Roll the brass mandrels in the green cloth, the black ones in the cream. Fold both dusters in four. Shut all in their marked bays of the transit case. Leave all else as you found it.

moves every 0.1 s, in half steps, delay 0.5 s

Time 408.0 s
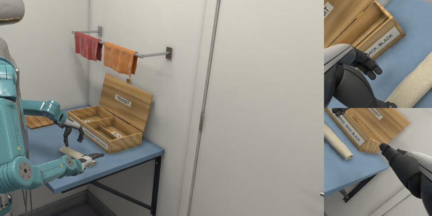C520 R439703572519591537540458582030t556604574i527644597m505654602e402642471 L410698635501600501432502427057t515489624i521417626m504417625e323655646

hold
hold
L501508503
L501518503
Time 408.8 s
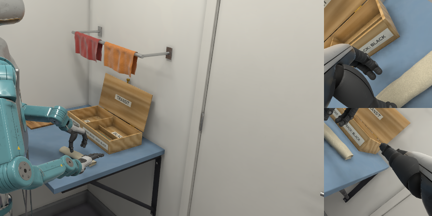C520 R439703572519591537540458582030t556604574i527644597m505654602e402642471 L415702630500600500442500419057t515489624i521417626m504417625e332657636

L500524500
L501520498
L500512500
L500504500
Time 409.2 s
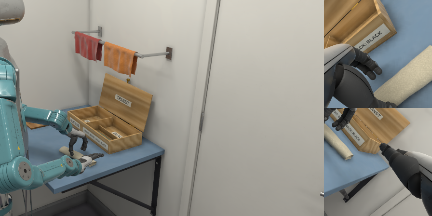C520 R439703572519591537540458582030t556604574i527644597m505654602e402642471 L415707630500600500441501419057t515489624i521417626m504417625e332657637

hold
hold
Lt500493500i500505500m500505500
hold
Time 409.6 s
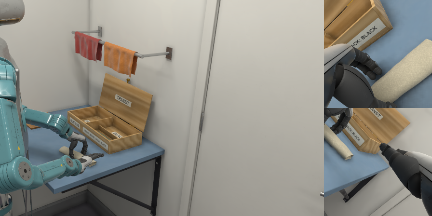C520 R439703572519591537540458582030t556604574i527644597m505654602e402642471 L416712630500600500441501419057t515489624i521417626m504417625e332658636

Lm500505500
Lt500495500i500505500m500505500
Lt500496500i500505500m500505500
Li500506500m500505500
L500500500500502500500t500496500i500506500m500505500
Lt500496500i500506500m500505500
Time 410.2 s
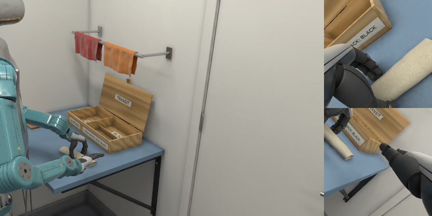C520 R439703572519591537540458582030t556604574i527644597m505654602e402642471 L416712630500600500441501419051t515486624i521420626m504420625e332658636

L500500500500500500500t500495500i500506500m500505500
Lt500495500i500506500m500505500
Lt500494500i500507500m500505500
Lt500498499i500508499m500506499
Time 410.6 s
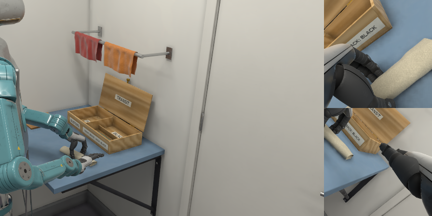C520 R439703572519591537540458582030t556604574i527644597m505654602e402642471 L415712630500600500441500419042t515482625i521426626m504426625e332658636

Li500504499m500506499
L500502500m500506499
L500502500t501497500m500506500
Lt501494499i500505499m500502499
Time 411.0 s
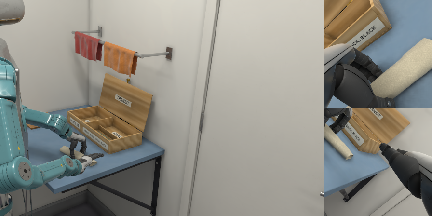C520 R439703572519591537540458582030t556604574i527644597m505654602e402642471 L415712630500600500440500420036t515482625i521430626m504431626e332658636

Lt501487498i500509498m500504498
Lt501480497i499512497m500506497
Lt501479496i499513496
hold
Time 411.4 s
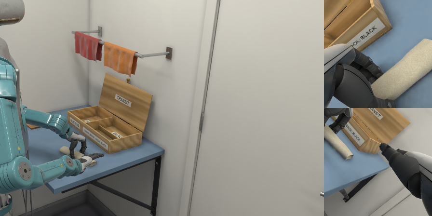C520 R439703572519591537540459582030t556604574i527644597m505654602e402642471 L416712630501600500440501420036t515484624i521433626m504434626e332658636

Lt502479496
hold
hold
hold
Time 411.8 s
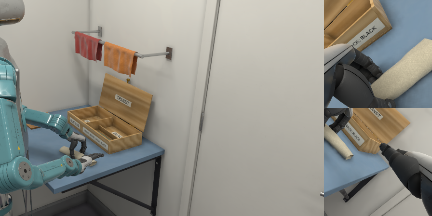C520 R439703572519591537540459582030t556604574i527644597m505654602e402642471 L416712630501600500440501420034t515484624i521434626m504434625e332658636

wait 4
L500494500
L500488500
L500480500m501506498
L500476500i500514496m501506498
L500474500t501485497i500511497
L500474500t501491498i500508498
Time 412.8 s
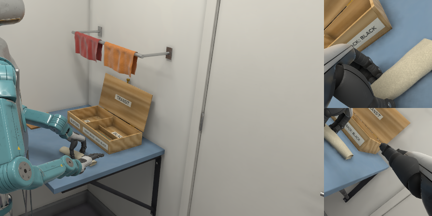C520 R439703572519591537540458582030t556604574i527644597m505654602e402642471 L416712630500600500440500420034t515484624i521434626m503434625e332658636

L500476500t500497500i500503500m500503500
L502476501t500497500i500503500m500503500
L502480501t500495499i500504499m500504500
L500486500t499504503i500496503m500500502
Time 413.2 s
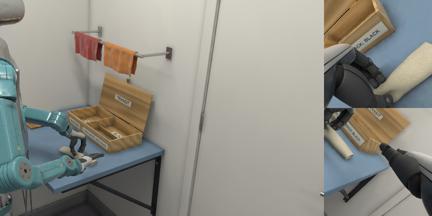C520 R439703572519591537540458582030t556604574i527644597m505654602e402642471 L415708630501600500440500420013t516469622i521443623m504439624e331658637

Lt499503503i500497503m500501502
Li500498503m500502502
L500500500t500497501i500504500m500504500
Lt500495500m500505500
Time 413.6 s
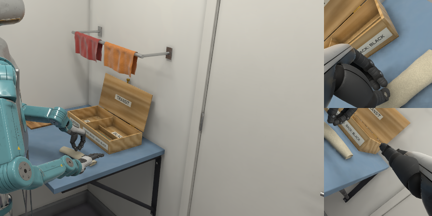C520 R439703572519591537540458582030t556604574i527644597m505654602e402642471 L416702630501600500440500420003t516464622i521449623m504443623e332657637

Lt500496500i500502500m500502500
Lt500504500i500489500m500491500
L500502500t500512500i500482501m500486499
L500504500t500517500i500479500m500481500
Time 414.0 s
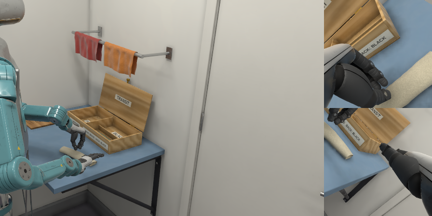C520 R439703572519591537540459582030t556604574i527644597m505654602e402642471 L415701630500600500440500420006t515466624i521446626m504445626e332657637

L500504500t500519500i500480500m500484500
L500504500t500517500i500484499m500483500
L498504499500498500500m500488500
L499506497i500495500
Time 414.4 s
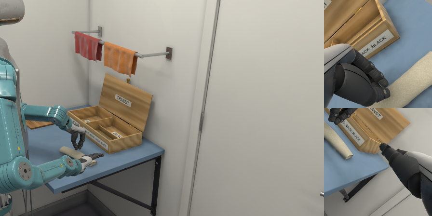C520 R439703572519591537540458582030t556604574i527644597m505654602e402642471 L415701630500600500440500420005t515464624i521445626m504443625e332657637

L501506498
L500506500
L500504500
L498504499
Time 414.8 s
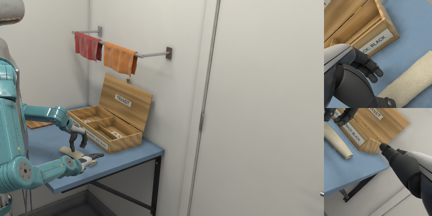C520 R439703572519591537540459582030t556604574i527644597m505654602e402642471 L415702630500600500441500420048t515485625i521421625m504422625e332657637

L500504500499498502500
L500504500
L501504498
L500506500
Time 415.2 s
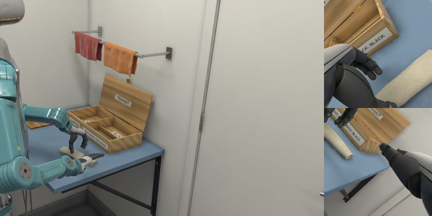C520 R439703572519591537540459582030t556604574i527644597m505654602e402642471 L415703630500600500441500419056t515489624i521418626m504418625e332658637

L500510500
L500516500
L500520500
L498520499
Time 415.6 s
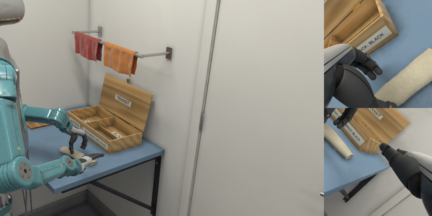C520 R439703572519591537540459582030t556604574i527644597m505654602e402642471 L415704630500600500442500419056t515489624i521418626m504418625e332658636

L498520499
L500520500
L500518500
L500510500
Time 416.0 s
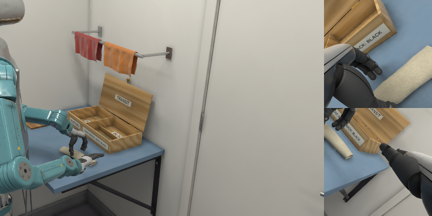C520 R439703572519591537540459582030t556604574i527644597m505654602e402642471 L415707630500600500442500419056t515489624i521418626m504418625e332658636

L500504500
hold
hold
hold
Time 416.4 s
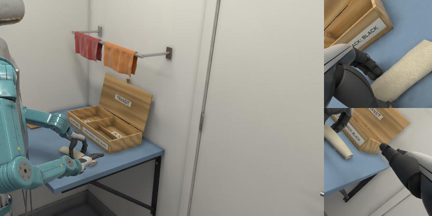C520 R439703572519591537540459582030t556604574i527644597m505654602e402642471 L415711630499600500442500419056t515489624i521418626m504418625e332658635

L500502500
hold
L500504500
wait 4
Lt500495500i500503500m500503500
Lt500489500i500509500m500509500
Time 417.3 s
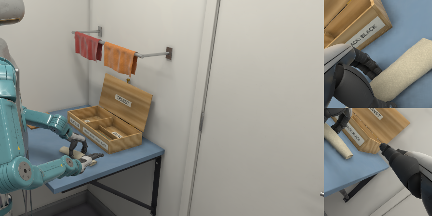C520 R439703572519591537540458582030t556604574i527644597m505654602e402642471 L415712630500600500442500419056t515489624i521418626m504418625e332658635

Lt500486500i500512500m500512500
Lt500488500i500512500m500512500
Lt500489500i500511500m500510500
Lt500492498i500506499m500502499
Lt502477494i500514496m500508497
Lt503464487i499523492m500512495
L497502501t503463487i499524492m500513496
hold
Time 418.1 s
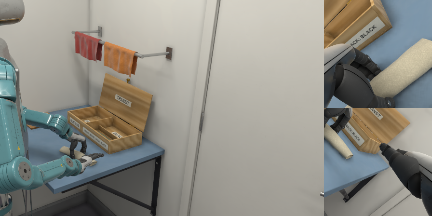C520 R439703572519591537540458582030t556604574i527644597m505654602e402642471 L415712630500600500442500419036t515480625i521428626m504429625e332658635

L499504502t503463487
hold
Li500524492m501512496
hold
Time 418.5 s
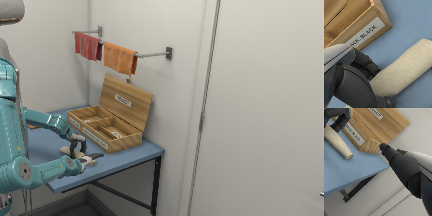C520 R439703572519591537540458582030t556604574i527644597m505654602e402642471 L415712630500600500442500419033t515479625i521430625m504431625e332658635

Lt503463486
L500502500m500513496
hold
hold
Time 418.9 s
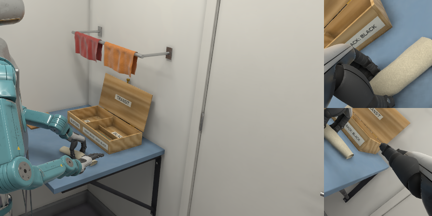C520 R439703572519591537540458582030t556604574i527644597m505654602e402642471 L415712630500600500442500419032t515479625i520431625m504432625e332658635

L500504500t503462486
hold
hold
L500502500t503463487
